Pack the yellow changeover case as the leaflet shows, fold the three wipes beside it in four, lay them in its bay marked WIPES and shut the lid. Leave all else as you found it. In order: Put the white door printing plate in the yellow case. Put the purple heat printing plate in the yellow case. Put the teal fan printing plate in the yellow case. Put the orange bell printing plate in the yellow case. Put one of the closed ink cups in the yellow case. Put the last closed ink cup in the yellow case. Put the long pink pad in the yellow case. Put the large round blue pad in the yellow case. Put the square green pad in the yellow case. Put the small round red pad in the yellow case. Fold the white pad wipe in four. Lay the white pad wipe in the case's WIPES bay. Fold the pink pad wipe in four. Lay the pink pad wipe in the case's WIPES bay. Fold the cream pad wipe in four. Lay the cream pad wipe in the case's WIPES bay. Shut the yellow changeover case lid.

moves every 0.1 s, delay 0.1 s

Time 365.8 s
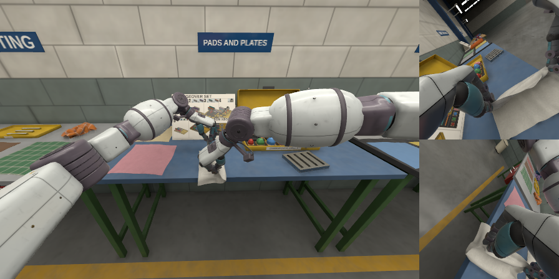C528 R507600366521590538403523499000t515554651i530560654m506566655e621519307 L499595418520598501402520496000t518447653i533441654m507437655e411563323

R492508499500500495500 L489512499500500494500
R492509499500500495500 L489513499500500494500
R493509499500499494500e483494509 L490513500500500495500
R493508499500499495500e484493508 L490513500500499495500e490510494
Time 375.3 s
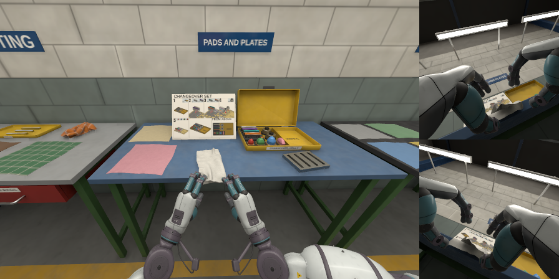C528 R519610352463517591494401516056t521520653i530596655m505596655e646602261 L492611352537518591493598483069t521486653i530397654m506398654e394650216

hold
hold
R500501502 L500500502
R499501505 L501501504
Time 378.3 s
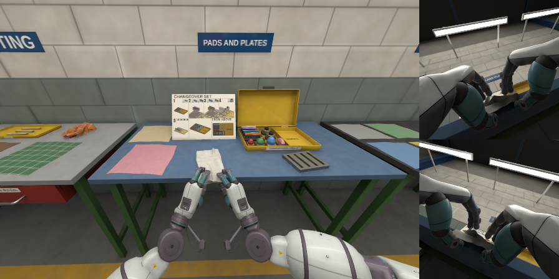C528 R515613366463517591493402516028t521532653i530579655m506582655e639605269 L496613366537518591494598484044t521475653i530410654m506412654e399651229

Rt500504500i500494500m500494500 Lt500496500i500504500m500505500
Rt500505500i500493500m500494500 Lt500496500i500504500m500505500
Rt499500500i500493500m500494500 Lt500496500i500504500m500505500
Ri500493500m500494500 Lt500496500i500504500m500505500
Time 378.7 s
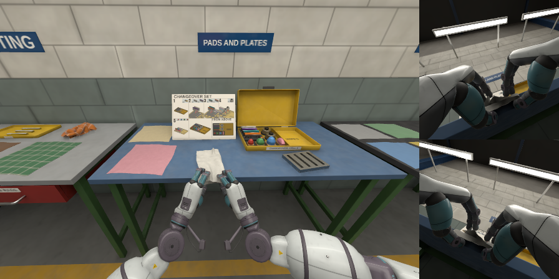C528 R515613366463517591493402516018t522535653i530572655m506575655e639605269 L496613366537518591494598484035t522471653i530415654m506417654e399651229

Rt500499500i500493500m500494500 Lt500496500i500504500m500505500
Ri500492499m500494500 Lt500495500i500504500m500505500
Ri500492498m500493499 Lt499500500i500504500m500505500
Ri500495499m500492499 Li500504500m500505500
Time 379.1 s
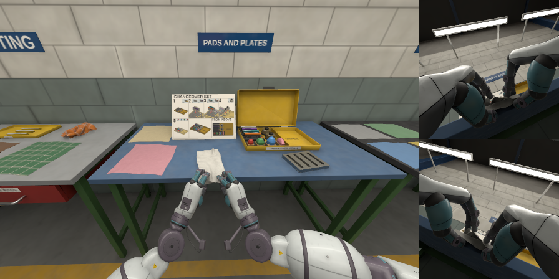C528 R515613366463517591493401516015t521533654i530567656m505570656e639605269 L496614366537518591494598484027t522468654i530419654m506423654e399652229

Rt501510498i500492497m501495497 Li500504500m500505500
R499503501t502521495i499486495m501492496 Li500504500m500505500
Rt503531491i499483493m501489494 Li500504500m500505500
Rt503532490i499487494m501487494 Li500504500m500505500
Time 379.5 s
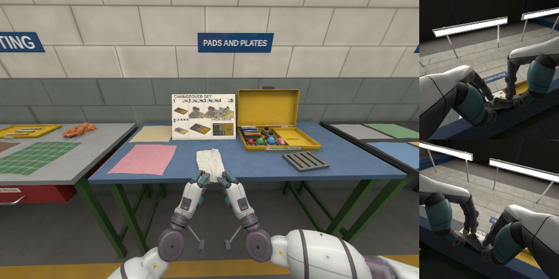C528 R515613366463517591493401516007t521534654i530554652m505570656e639605269 L496613366537518591494598484021t521469653i530425654m506430654e399652229

Li500504500m500505500
Rt503532489i498493496m501485493 Li500504500m500506500
Ri500492496 Li500504500m500506499
Lt500499500i500504500m500501499
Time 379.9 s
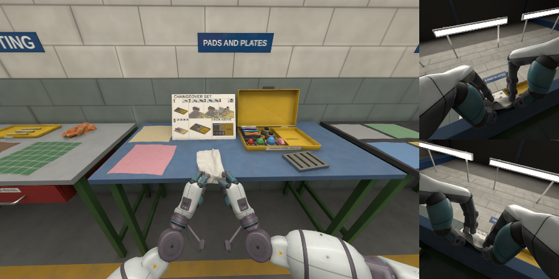C528 R515613366463517591493401516005t521535654i529551651m505570656e639605269 L496613366537517591494598484018t521470654i530429654m506433656e399652229

Rm502485494 Li500505500
Rt504533489 Li500505500
Li500505500
Li500506499
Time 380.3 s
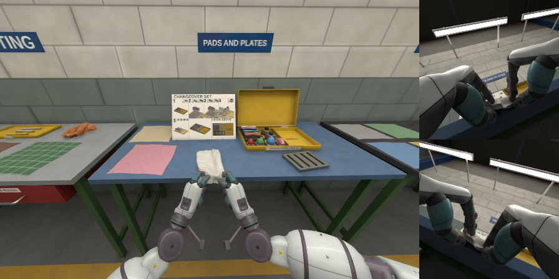C528 R515613366463517591493401516005t521535654i528551650m504569656e639605269 L496613366537517591494598484016t521469654i530434655m506433655e399652229

Lt501486497i500506497m500505498
Lt502475494i499512494m501509496
Lt503467490i499518492m501512495
hold
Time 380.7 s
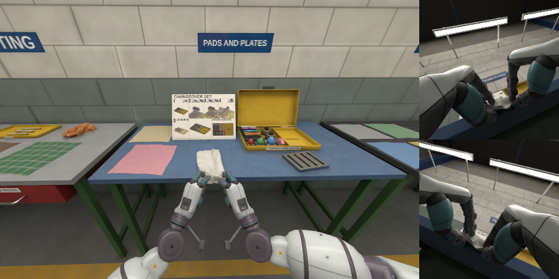C528 R515613366463517591493401516005t521535654i528550650m504569656e639605269 L496613366537517591494598484013t521468654i530437654m506433655e399652229

Lt503467490
Lt503467490m501513494
Lt503466490i498509496m501514494
R500501501 Li498509496
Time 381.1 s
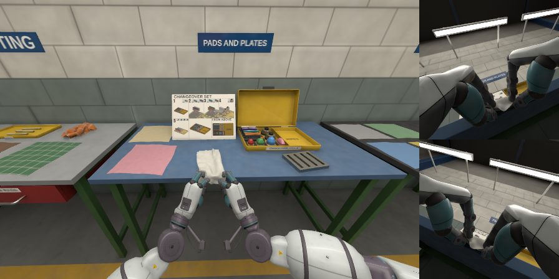C528 R515613366463517591493401516005t521535654i528550650m504569656e639605269 L496613366537517591494598484008t521467654i530446651m505432656e399651229

R500501500 L500500501t504466489i499510495m501515494
R500500498 L500500500t504465489i500511495m502516494
R500499497 L499500499
R500499495 L499500497
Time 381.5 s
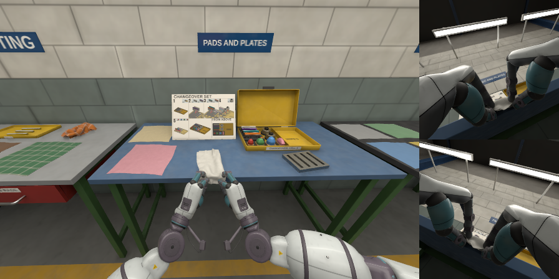C528 R515613366463517591493401515005t521535654i528550650m504569656e639605269 L496613365537517591494598484008t519467654i527446651m504433656e399651229

R500498493m502485493 L500499496t504464489m501517493
R500498492 L500499494
R500501495m502488494 L500498494t504464488
R500501498t506527491m502491496 L500498494
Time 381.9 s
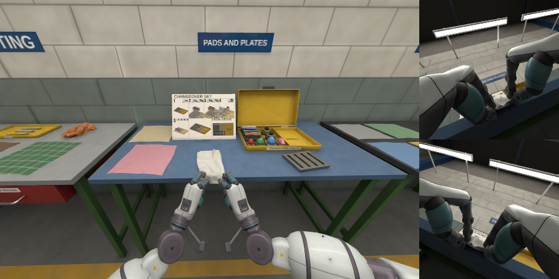C528 R515612364463517591493401515000t518541653i527553651m505562654e640605268 L496614365537517591494599484004t520464654i529448651m505432658e399651228

L500502497t507473490
R500500502
hold
R500499502 L499501501
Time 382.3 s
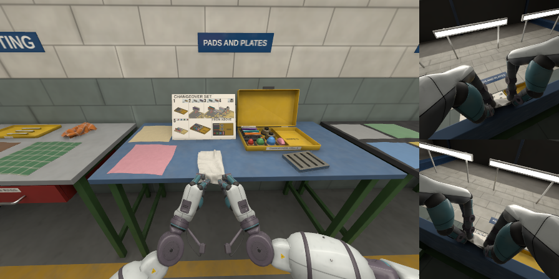C528 R514612363463517591493401516000t518541653i527554651m506560653e640605268 L496613363537517591494598484000t518457653i530445652m505438656e399652227

hold
R501500502 L499501502
hold
hold
L499501502
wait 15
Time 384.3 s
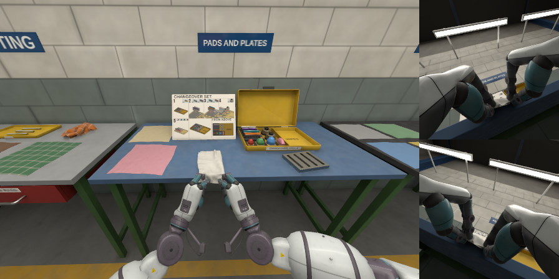C528 R515611364463517591493401516000t518541653i527554652m506560653e640605268 L496613363537517591494598484000t518457653i530445652m505438655e399652227

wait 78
R500499501 L499500502
R500498501 L499499502499500500500
R500496501498500500500 L499496501498500500500m501510494
R501494500497500500500 L500494500497500500500
R501490498497500500500 L500491500496500500500
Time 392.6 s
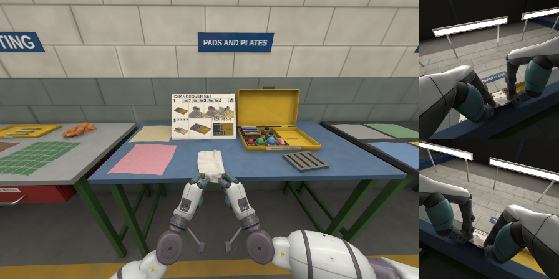C528 R515610364463519591493402518000t518541653i527554652m506560653e641604267 L496612363537520591494598481000t518457653i530445652m505439655e402653225

R501488498496500500500e505492502 L499488498496500500500e524511488
R501487499495501500500e505490503 L498484498496500500500e511505497
R500486500494501500500 L499484499495500500500e491496510
R500484503493500500500 L500482502493500500500
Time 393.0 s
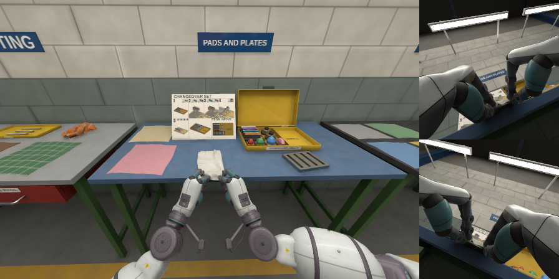C528 R514606363463525590494403524000t518542653i527554652m506560653e642601268 L496607363537525589494597476000t518457653i530445652m505439655e408656222

R501482506491500500500 L500482504491500500500
R501479508489500500500 L499480508489500500500
R501478510487500500500 L499478510487500500500
R501476512486500500500e505474514 L500477511485500501500
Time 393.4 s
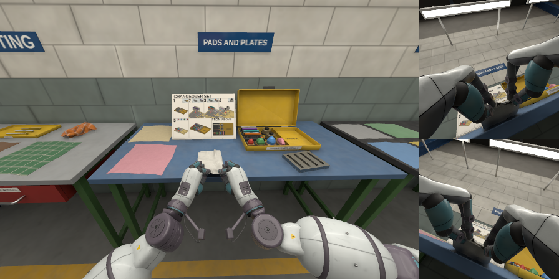C528 R515597366463539584494408540000t518542653i527555652m506560653e645594271 L496599366537539584495592460000t518457653i530444652m505439655e389643243

R501476512485500499500e504470516 L500477512485500501500
R501476513485500499500e503469516 L499476512485500501500
R500476512485500500500e502469517 L499476512484500500500
R500476513485500500500 L500475512484501500500
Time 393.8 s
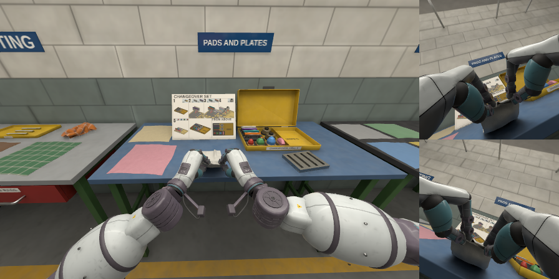C528 R515590371463554576494417556000t518542653i527555652m506560653e645586276 L496591370537554576494583444000t518456653i530444653m505439655e383631259

R501476513485500499500 L500475513485501501500
R501476513485500499500 L499476513485500501500e497464539
R501477512486500500500 L500478512486500501500e500467536
R501480511488500500500 L500480510488500500500e502472530
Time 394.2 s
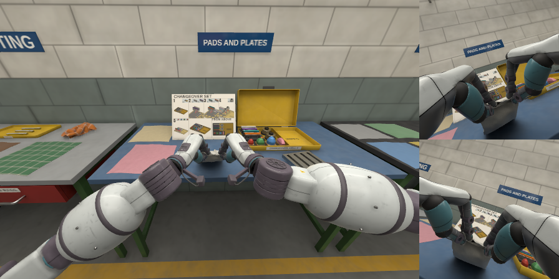C528 R515581375463569562493431572000t518542653i527555652m506560653e645573283 L496583375537569562494569428000t518456653i530444653m505439654e381618276

R500484509490500500500 L499484508490500500500e503478523
R500488506493500500500 L499488506493500500500
R500493503496500499500 L500492503495501500500
R501497502498500499500 L500496501
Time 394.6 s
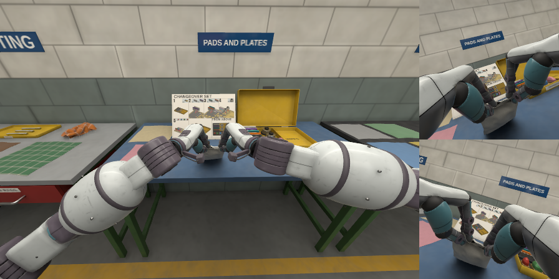C528 R514575378463576553493441580000t518542653i527555652m506560653e644563288 L496577378537577552494558419000t518456653i530444653m505439654e382608286

R501499501
hold
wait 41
R500498501 L500498501
R500494502499501500500 L500494502499500500500
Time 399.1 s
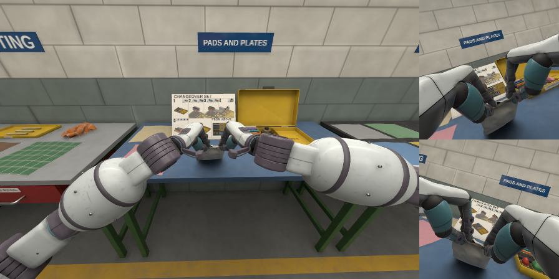C528 R515575378463577552493442581000t518542653i527555652m506560653e644562288 L496577378538577552493558419000t518456653i530443653m505439654e382607287

R500488504497501500500 L500488504497500500500
R500482505495500500500 L499482505495500501500
R501477507494500500500e497478507 L499476507494500501500
R501473508493500500500e496474508 L500472509493500500500
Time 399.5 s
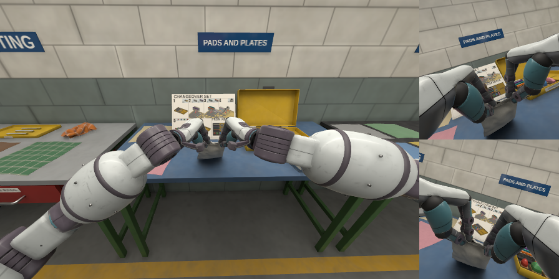C528 R514569380463579549494446584000t518542653i527555652m506560653e643557290 L496571380537580548493554416000t518456653i530443653m505439654e384602293

R500470509492500500500e495474509 L500469509492500500500
R500468509492500500500e493476510 L499468509492500500500i498514493
R500467510492500499500e491475511 L499467510492500500500
R501467510492500499500e491476510 L499468511492500501500
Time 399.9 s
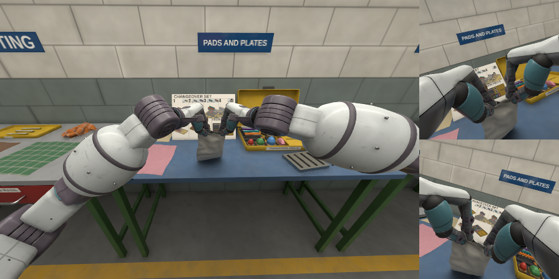C528 R514557383463584540494455589000t518542653i527555652m506560653e640546294 L496558383538584539493544411000t518456652i531443653m505440654e388591303

R500467510492500500500e491475509 L500466510492500501500
R501468510492500500500e490477509 L500467510492500500500
R500468510492500500500e488478510 L499468510492499500500
R500468510492500500500e487478510 L499468510492499500500
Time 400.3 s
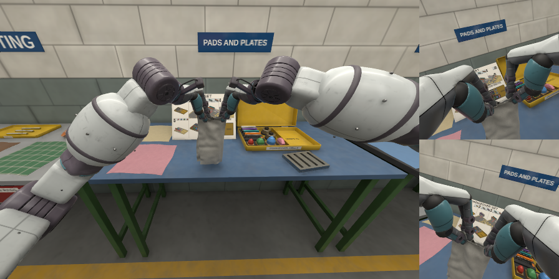C528 R514544387463588529493466594000t518542653i527555652m506560653e635536298 L496545387537588528493533406000t518455652i531443653m505440654e394578311

R500470510493500500500e487480509 L500469510493500500500e508483511
R501471509493500500500e487481509 L500471509494500500500e514473514
R501475508494500500500 L500475508494500501500e511473512
R500481506495500499500 L500479506495500501500
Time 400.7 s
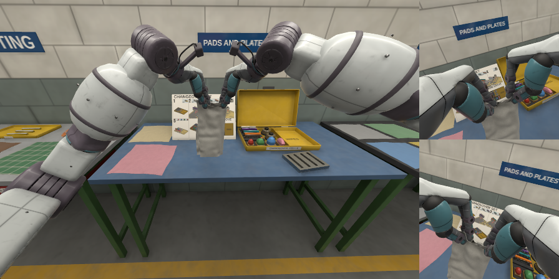C528 R514533390462590520493476597000t518542653i527556652m506560653e632530301 L496534391538590520493524403000t518455652i531443653m505440654e398570316

R500486505497501499500 L500485505497500500500
R500491503 L499491503498500500500
R501496501499500500500
L500499500
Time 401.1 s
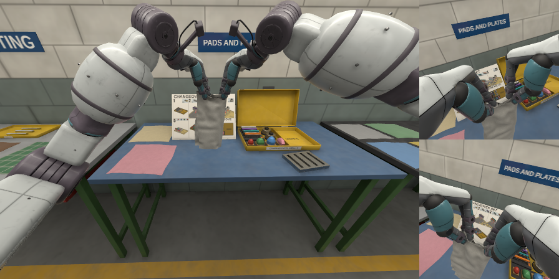C528 R514526392463592515493481598000t518542653i527556652m506560653e628526303 L496527392537592514493518402000t518455652i531443653m505440654e402563319

hold
hold
hold
R500500500
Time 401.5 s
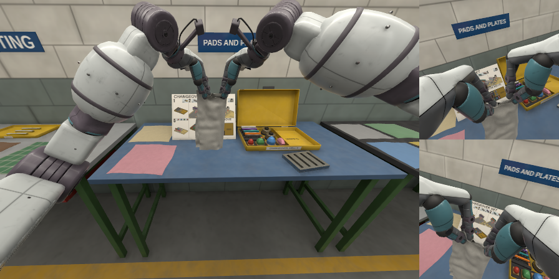C528 R515526392463592515493482598000t518542653i527556652m506560653e628526304 L496527392537592515493518402000t518455652i531443653m505440654e402563319

hold
hold
hold
B500499500
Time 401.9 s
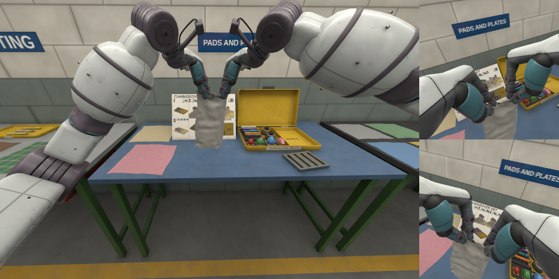C528 R514526392463592515493481598000t518542653i527556652m506560653e628526304 L496527392537592515493519402000t518455652i531443653m505440654e402563319

B501497500
B502495500
B503492500
B504489500
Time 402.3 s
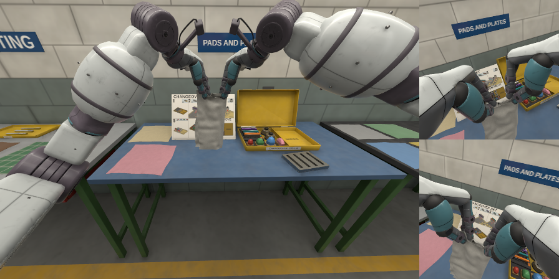C528 R514526392463592515493481598000t518542653i527556652m506560653e628526304 L496527392537592515493519402000t518455652i531443653m505440654e402563319

B504486500
B505484500
B506482500
B507479500
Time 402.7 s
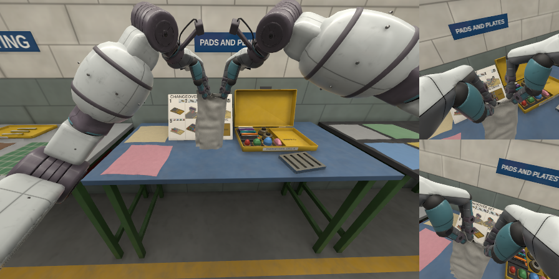C528 R514526392463592515493481598000t518542653i527556652m506560653e629526304 L496527392537592515493519402000t518455652i531443653m505440654e403563320

B507477500
B508475500
B509473500
B510471500
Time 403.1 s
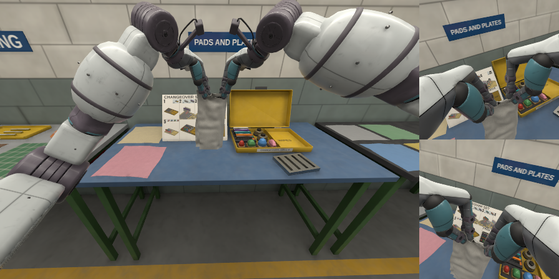C528 R514526392463592515493482598000t518542653i527556652m506560653e628526304 L496527392537592515493519402000t518455652i531443653m505440654e402563319

B510469500
B510467500
B511466500
B512464500
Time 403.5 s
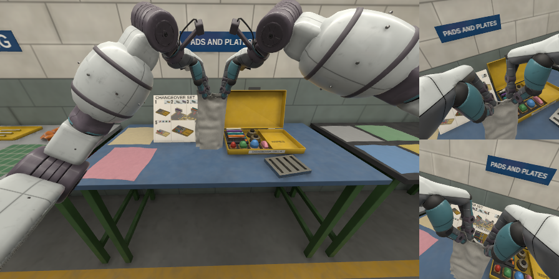C528 R514526392463592515493482598000t518542653i527556652m506560653e628526303 L496527392537592515493518402000t518455652i531443653m505440654e402563319

B512463500
B512462500
B513461500
B513460500
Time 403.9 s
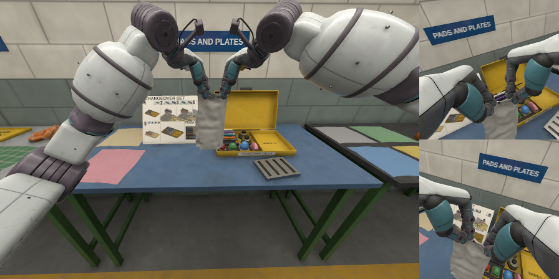C528 R514526392463592515493482598000t518542653i527556652m506560653e630526304 L496527392537592515493518402000t518455652i531443653m505440654e404563320

B513460500
B513460500
B513459500
B514459500
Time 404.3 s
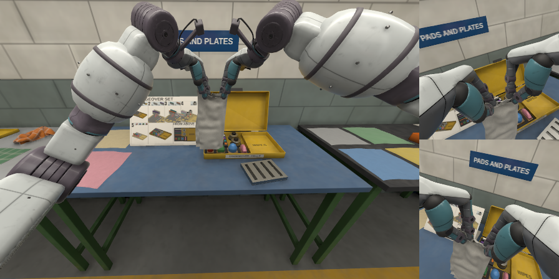C528 R514526392463592515493481598000t518542653i527556652m506560653e628526304 L496527392537592515493518402000t518455652i531443653m505440654e402563319

B514459500
B513459500
B513459500
B513460500
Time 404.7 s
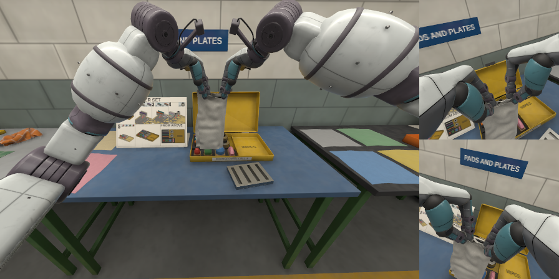C528 R514526392463592515493482598000t518542653i527556652m506560653e630526304 L496527392537592515493518402000t518455652i531443653m505440654e404563320

B513461500
B512463500
B512464500
B511464500
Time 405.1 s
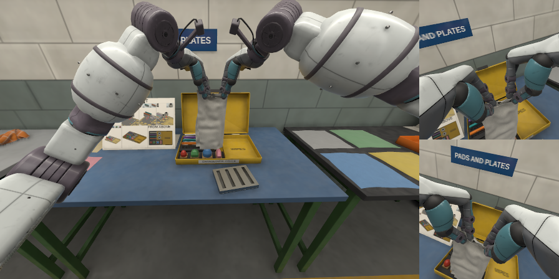C528 R514526392463592515493481598000t518542653i527556652m506560653e628526303 L496527392537592515493518402000t518455652i531443653m505440654e401563319

B511465500
B511467500
B510469500
B509471500
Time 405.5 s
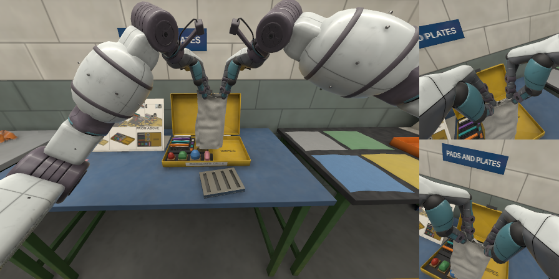C528 R514526392463592515493481598000t518542653i527556652m506560653e628526304 L496527392537592515493519402000t518455652i531443653m505440654e401563319

B509473500
B509475500
B508478500
B506480500
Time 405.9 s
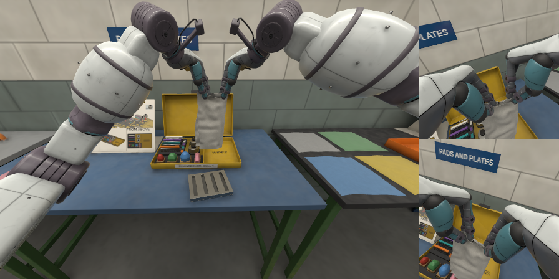C528 R514526392463592515493481598000t518542653i527556652m506560653e628526304 L496527392537592515493519402000t518455652i531443653m505440654e402563319

B506482500
B505484501
B504487500
B503489500
